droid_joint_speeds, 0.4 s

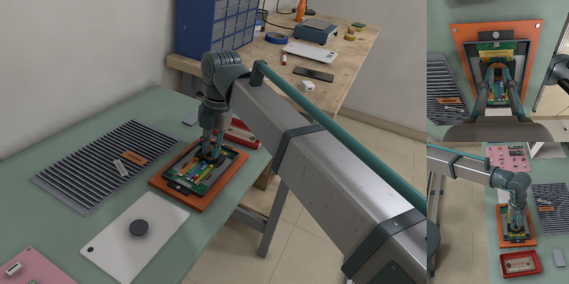R joints 33 94 149 149 0 -94 -123, 682 -414 42, 0 0 -100, -100 0 0, 16. Torso joints 527. Camera 403 129 509, 37 -72 -58, -85 -51 10

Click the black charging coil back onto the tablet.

[0.00, -0.02, -0.001, -0.001, 0.00, 0.02, 0.00, 0.92, 0.000]
